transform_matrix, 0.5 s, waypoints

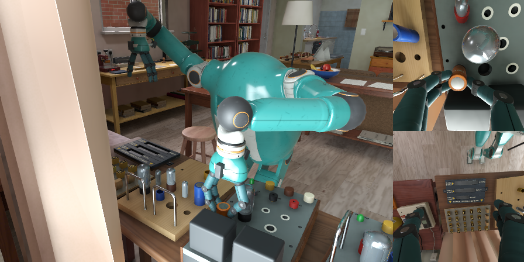R 363 -299 321, 0 0 -100, 0 100 0, 126, tips 0 -75 146, 12 74 147, -12 74 147. L 598 289 114, 0 -6 -100, -2 100 -6, 23, tips 0 21 144, 12 -19 146, -12 -19 146. Base. Camera 1058 603 520, -70 -61 -36, -66 75 1
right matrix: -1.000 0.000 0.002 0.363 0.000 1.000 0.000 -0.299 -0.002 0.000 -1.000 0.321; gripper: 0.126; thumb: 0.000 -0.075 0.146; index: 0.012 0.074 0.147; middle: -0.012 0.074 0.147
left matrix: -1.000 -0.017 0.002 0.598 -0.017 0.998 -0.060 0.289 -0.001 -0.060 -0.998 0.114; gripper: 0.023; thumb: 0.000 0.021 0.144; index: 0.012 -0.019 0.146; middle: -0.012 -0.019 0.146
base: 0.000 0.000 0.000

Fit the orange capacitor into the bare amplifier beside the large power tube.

left matrix: -1.000 -0.017 -0.001 0.599 -0.017 0.998 -0.062 0.289 0.002 -0.062 -0.998 0.101; gripper: 0.008; thumb: 0.000 -0.010 0.128; index: 0.012 0.007 0.134; middle: -0.012 0.007 0.135
